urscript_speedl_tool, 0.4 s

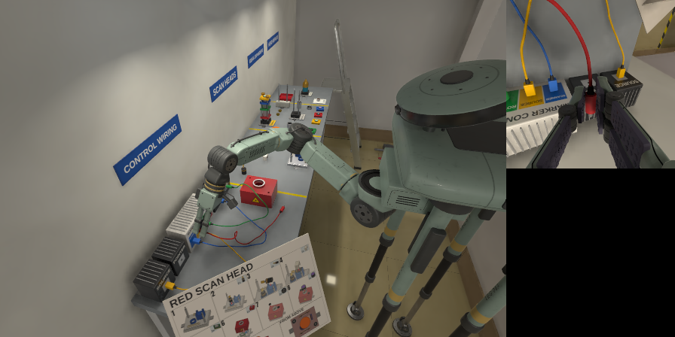R -203 660 556, -36 88 -31, -22 -41 -89, 12. Base. Camera 1672, -3 61 79, 100 5 0

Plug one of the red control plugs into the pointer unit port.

speedl(in_tool([0.032, 0.017, 0.233, 0.80, 0.33, -0.01]), a=5)
rq_move(254)
set_base([0.000, 0.000, 0.000])
